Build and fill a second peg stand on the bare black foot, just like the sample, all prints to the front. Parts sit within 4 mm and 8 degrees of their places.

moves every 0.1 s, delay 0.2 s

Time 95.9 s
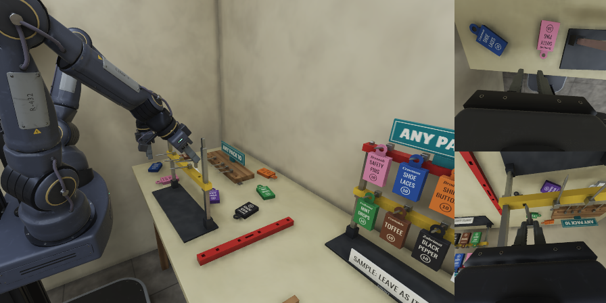C522 R473583426549582530447500585013e412482359 L406609503500600500548500412028e360488491

hold
R499499499500500500500
hold
hold
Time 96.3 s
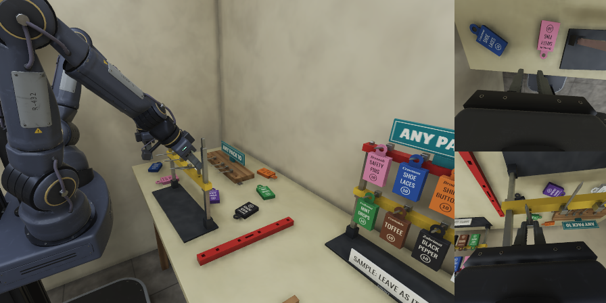C522 R473584426549582531447500585013e412482360 L406609503500600500548500412028e359488491

hold
hold
R499499500
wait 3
R499501500
R499503500
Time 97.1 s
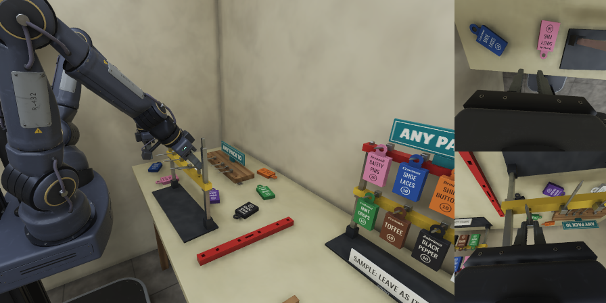C522 R473584426549582531447500585013e412482360 L406609503500600500548500412028e359488491

R500504500
R500505500
R499505499
R499505499
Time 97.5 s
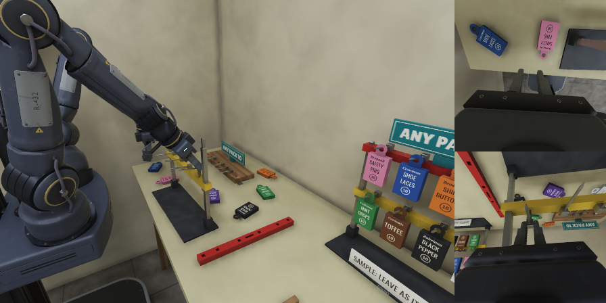C522 R474586426549582531447500585013e413482362 L406609503500600500548500412028e359488491

R499505499
R499505500
R499505500
R499504499
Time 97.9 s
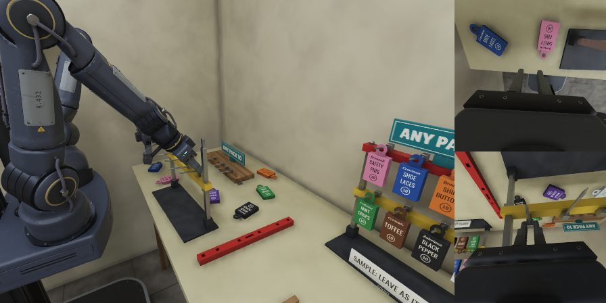C522 R473588426549582531447500585013e414482365 L406609503500600500548500412028e359488491

R499504499
R499505500
R499505500
R499503499
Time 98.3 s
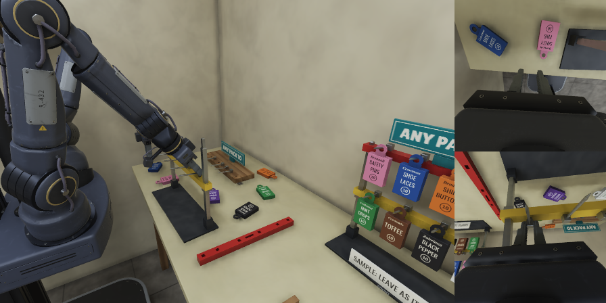C522 R473591426549582531447500585013e414482368 L406609503500600500548500412028e359488491

R499501499
hold
hold
R499499499
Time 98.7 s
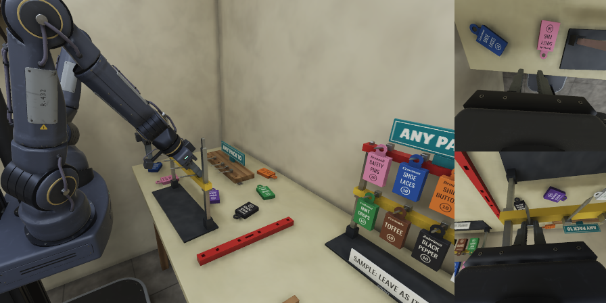C522 R473591426549582531447500585013e414482369 L406609503500600500548500412028e359488491

hold
hold
hold
hold
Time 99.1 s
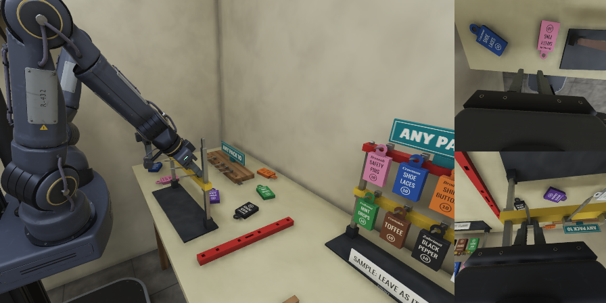C522 R473591426549582531447500585013e414482369 L406609503500600500548500412028e359488491

hold
R499500500500500500515
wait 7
R500499499
hold
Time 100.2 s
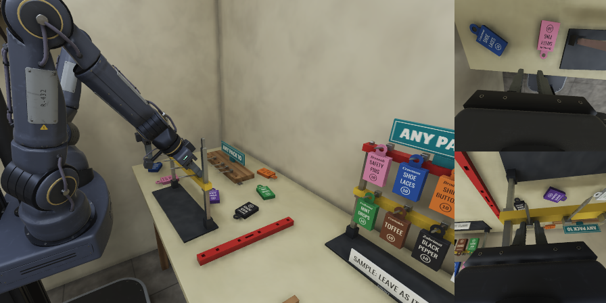C522 R473591426549582531447500585028e414482369 L406609503500600500548500412028e359488491

hold
hold
R494489496
R488477491
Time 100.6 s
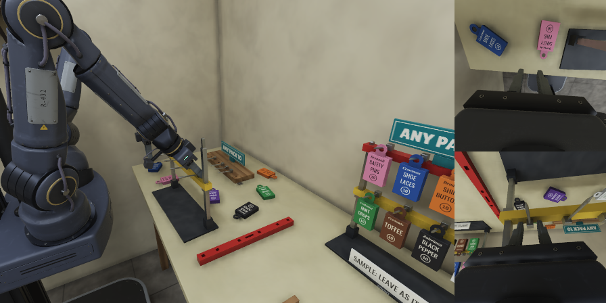C522 R474591426549582531447500585028e414482369 L406609503500600500548500412028e359488491

R486472481497502503500
R486474474494503507526
R492485464493502509500
R500500455493502510500
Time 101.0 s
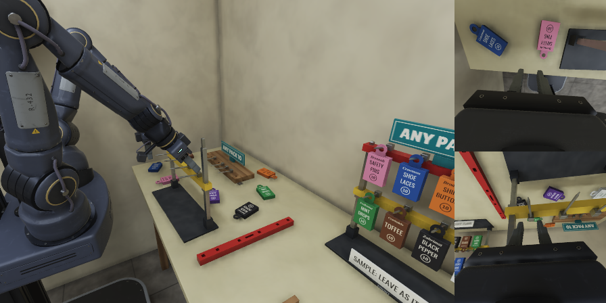C522 R469582420547584527448501586028e408483351 L406609503500600500548500412028e359488491

R509514454493503510500
R516524458493502510500
R521531467494502510500
R526534474494502509500
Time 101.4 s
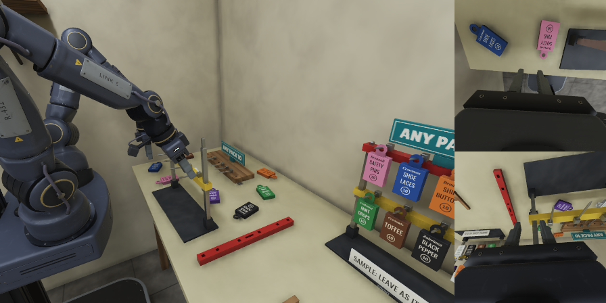C522 R470584402534592518451502587053e407484347 L406609503500600500548500412028e360488491

R530534482495501508500
R533534489495501507500
R534533497495501507500
R535531503496501507500
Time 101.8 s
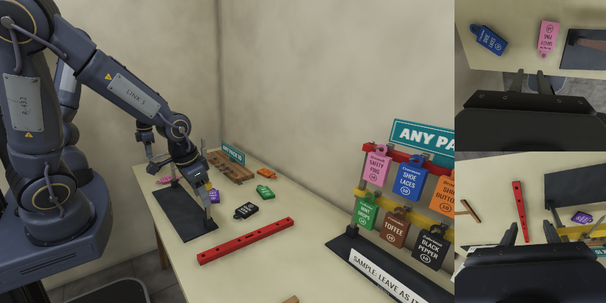C522 R482599392521597509453502588054e425486362 L406609503500600500548500412028e359488491

R536530507497500507500
R537528511497500506500
R536527514497500505500
R533528515498500505500
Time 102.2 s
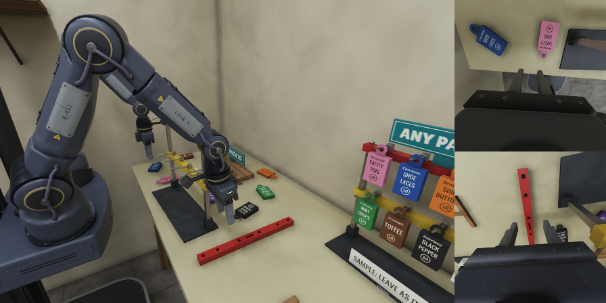C522 R498613394509599504453501589054e445499374 L406609503500600500548500412028e359488491

R525527511498500505500
R515524507499500504500
R506513504
hold
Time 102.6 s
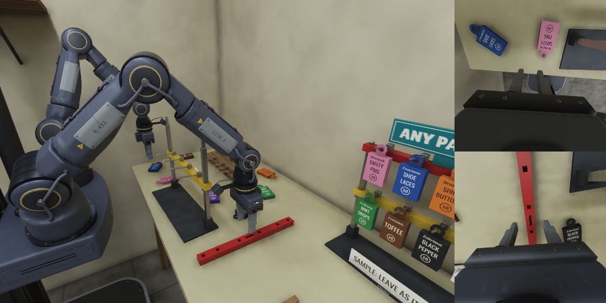C522 R512627399500600500453500589054e458514381 L406609503500600500548500412028e359488491

R499499500
hold
R499500499
R500508499
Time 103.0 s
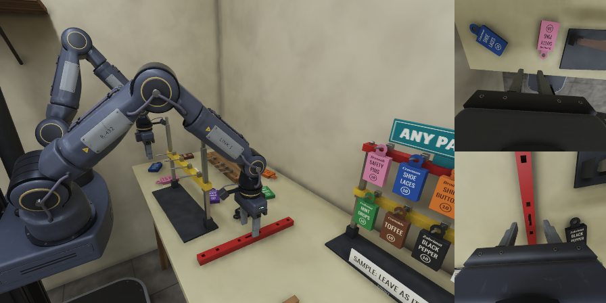C522 R512628399500600500454500589054e459515381 L406609503500600500548500412028e359488491

R500518499
R499523500499500500500
R499521499
R499514499
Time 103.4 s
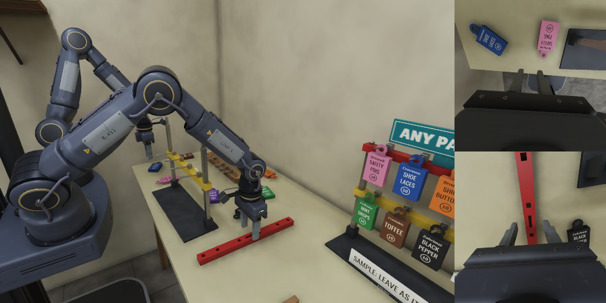C522 R513634399500600500453500589054e461519382 L406609503500600500548500412028e359488491

hold
hold
R500499500500499500460
R500499500500499500460
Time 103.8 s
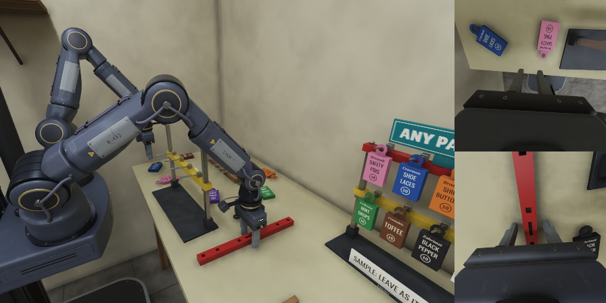C522 R512638399500600499454501589054e462521383 L406609503500600500548500412028e359488491

R499499500500500500460
R499499500500501500460
R499499500500500500468
hold
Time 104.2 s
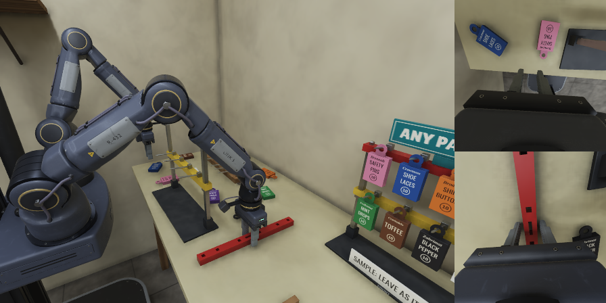C522 R513638399500600499453501588026e463521383 L406609503500600500548500412028e359488491

hold
hold
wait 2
R499485500501499499500
R499470501501496499500
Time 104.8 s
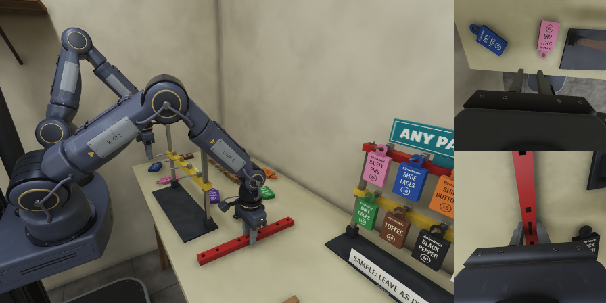C522 R512638399500600499453501588025e462521383 L406609503500600500548500412028e359488491

R498457507501490500500
R496453514501484501500
R495452521501482500500
R493455525501482499500
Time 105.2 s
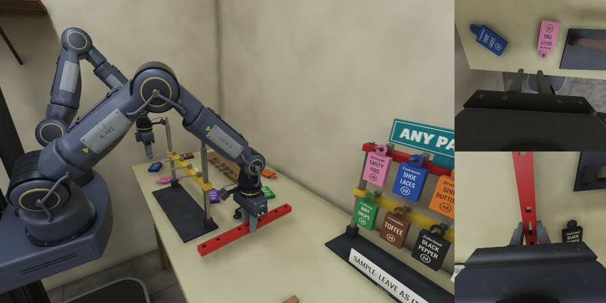C522 R512622402501600501441499581025e457512380 L406609503500600500548500412028e359488491

R492458528500482499500
R490460531500482500500
R488461533501482500500
R487464532501482500500
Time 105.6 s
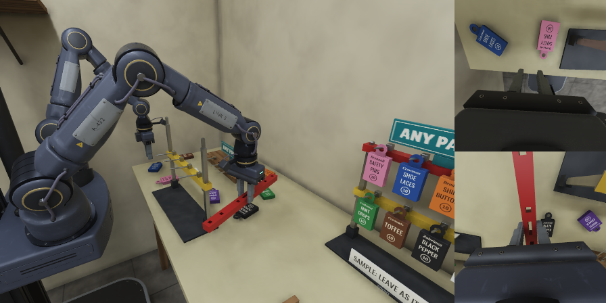C522 R508601417501600502419499558025e450504380 L406609503500600500548500412028e359488491

R486465533500482499500
R485465534500482499500
R484466535500482500500
R484468534500482500500
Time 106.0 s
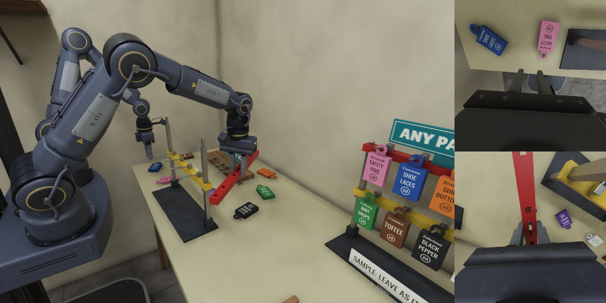C522 R503586431501600503406500534025e445500383 L406609503500600500548500412028e359488491

R483469534501481499500
R482468534501481499500
R482469534500482500500
R482471534499482500500
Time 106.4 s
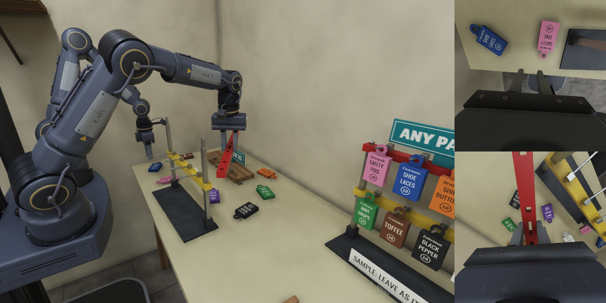C522 R496572447501600503400501506025e442499388 L406609503500600500548500412028e359488491

R481472533499483500500
R480472533500483499500
R478472532500482499500
R477474531499482500500
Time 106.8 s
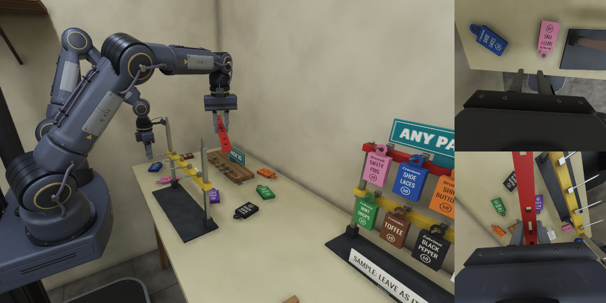C522 R488560462501600502402501479025e440501397 L406609503500600500548500412028e359488491

R474476528499482500500
R470478523500482500500
R471484511500485500500
R475491500499489500500
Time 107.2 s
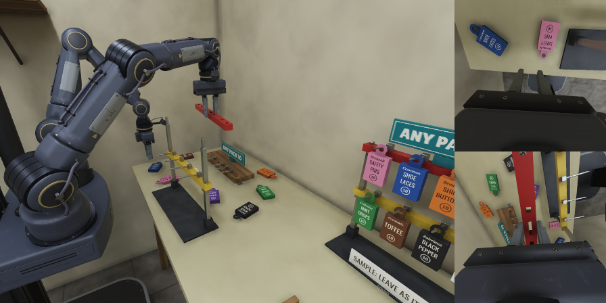C522 R477550474500600501411501454025e437503406 L406609504500600500548500412028e359488491

R486497496500494500500
hold
hold
R500499499
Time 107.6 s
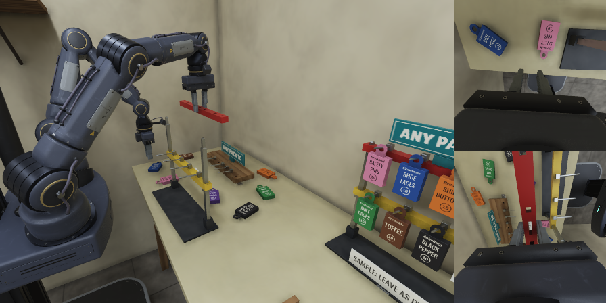C522 R472549473500600501415501447025e434500404 L406609503500600500548500412028e359488491

R498499497
R493499489
R488498479500500500500
R485498471
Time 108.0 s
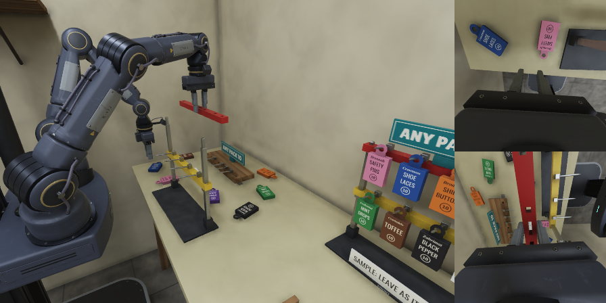C522 R471549472500600501415501447025e434499402 L406609504500600500548500412028e359488491

R483499468
R482499469499500500500
R483499471
R485500475
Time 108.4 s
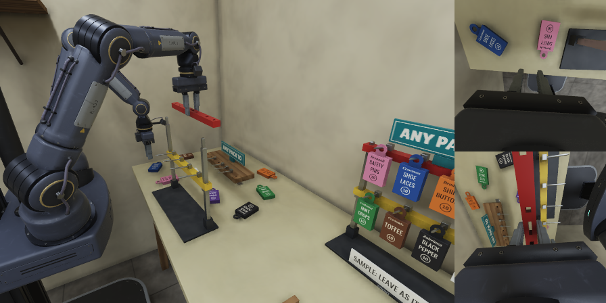C522 R463549458501600500415501447025e429491388 L406609503500600500548500412028e359488491

R488502479
R492506485
R494510489
R497510494
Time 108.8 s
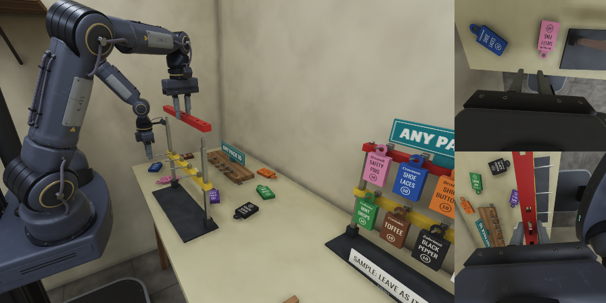C522 R458551451500600500415501447025e426487379 L406609503500600500548500412028e359488491

R498509498
R499509499
R499508499
R499505499
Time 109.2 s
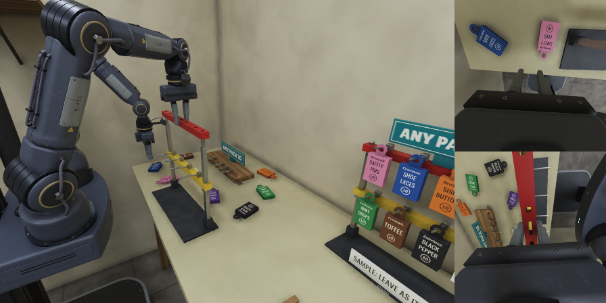C522 R458556449500600500415500447025e426487378 L406609503500600500548500412028e359488491

hold
hold
hold
R502501501
R503503502
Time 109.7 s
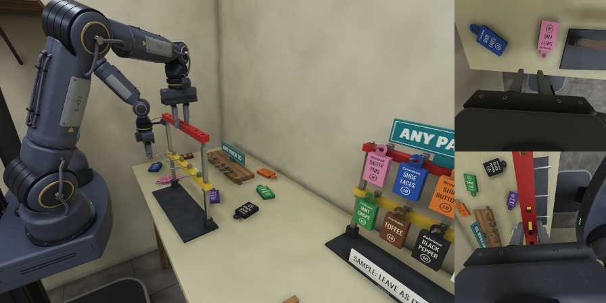C522 R458557449500600500415500447025e426487378 L406609503500600500548500412028e359488491

R504504502
R503504502
R502504501
R500503499500500500500
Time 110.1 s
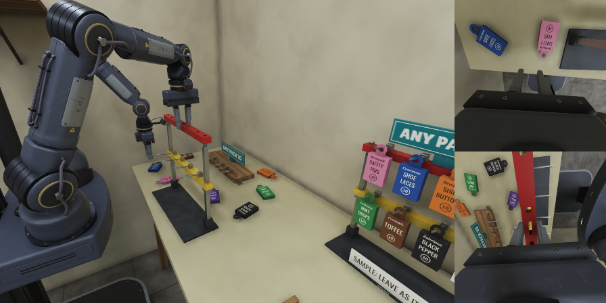C522 R459559451500600500415500447025e427488380 L406609503500600500548500412028e359488491

R498503498499500502500
R496503497498500504500
R495504497498500504500
R496504497498500503500
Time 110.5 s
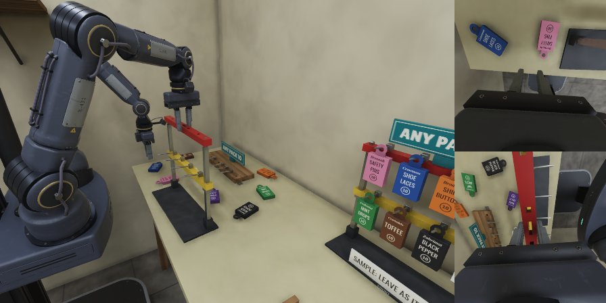C522 R458561450496600498415496447025e428489381 L406609503500600500548500412028e359488491

R497503497
R498502498
R498502498501500498500
R499502499502500496500
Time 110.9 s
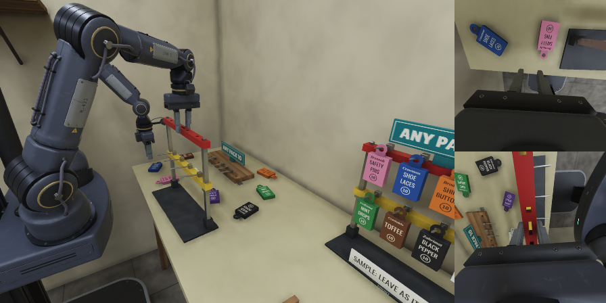C522 R458562450495600497415494447025e429489381 L406609503500600500548500412028e359488491

R499500499503500496500
hold
R499500499501500499500
hold
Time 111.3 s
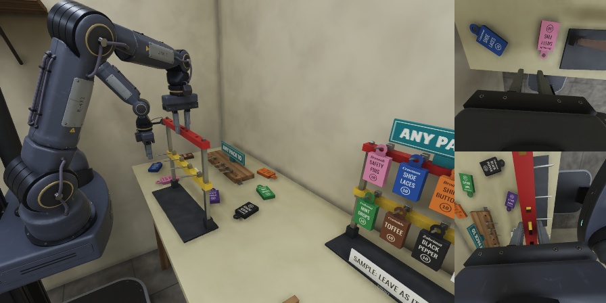C522 R458562449500600500415500447025e427488379 L406609503500600500548500412028e359488491

hold
R500500499501500500515
hold
R499499499
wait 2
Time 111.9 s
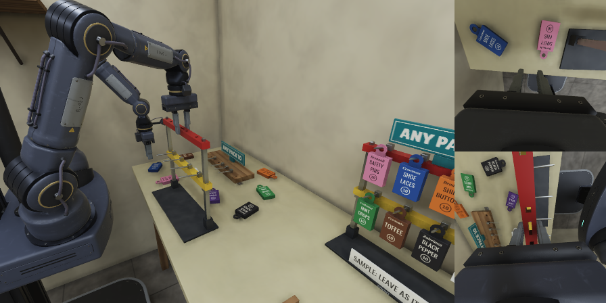C522 R458562449501600500415500447025e427488379 L406609503500600500548500412028e359488491

R499500500500500500500
hold
hold
hold
